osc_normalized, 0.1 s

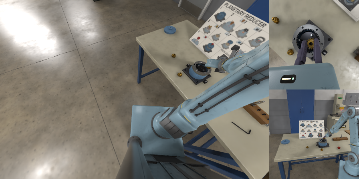R 421 -287 982, 67 -10 -74, -15 -99 -1, 19. Camera 1 188 1429, 43 3 -90, 6 -100 0

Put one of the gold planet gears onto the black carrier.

[0.044, -0.006, -0.001, 0.000, 0.000, 0.000, 0.99]
